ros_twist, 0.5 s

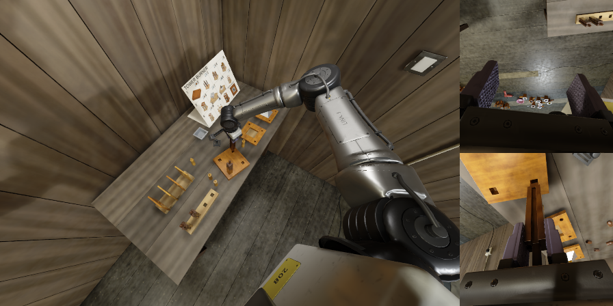R 528 -332 983, -1 -13 -99, 100 -4 -1, 24. L 352 380 1466, 0 0 -100, 0 -100 0, 94. Base. Head -40 63. Camera 208 -41 1651, 35 -29 -89, -65 -76 0

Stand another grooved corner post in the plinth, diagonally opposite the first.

right_twist: {linear: {x: -0.001, y: -0.002, z: -0.011}, angular: {x: 0.00, y: 0.00, z: -0.01}}
right_gripper: {position: 0.000}
left_twist: {linear: {x: 0.000, y: 0.000, z: 0.000}, angular: {x: 0.00, y: 0.00, z: 0.00}}
left_gripper: {position: 0.094}
cmd_vel: {linear: {x: 0.000, y: 0.000}, angular: {z: 0.000}}
head: {pan: 0.00, tilt: 0.00}
